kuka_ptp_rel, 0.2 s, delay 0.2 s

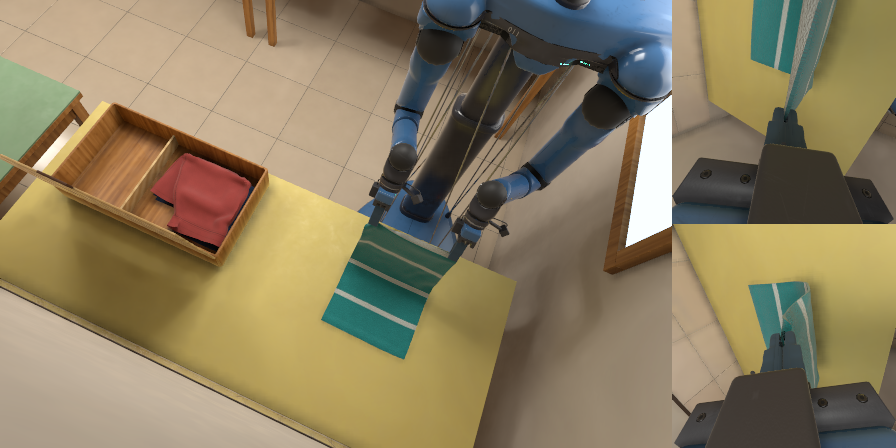R joints -8 -17 141 -5 -91 98, 409 -191 247, 54 -2 -84, -84 2 -54, 5. L joints -34 -9 134 -17 -96 -64, 416 67 247, 55 -1 -84, -84 3 -55, 3. Torso joints 802. Base. Camera 957 -205 1403, -39 -7 -92, -38 92 9

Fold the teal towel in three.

R: PTP_REL {A1 -0.76, A2 -2.95, A3 -1.38, A4 -0.24, A5 2.60, A6 0.96}
R: GRIP(0.0)
L: PTP_REL {A1 -1.19, A2 -2.58, A3 -1.18, A4 0.48, A5 1.95, A6 2.22}
L: GRIP(0.0)
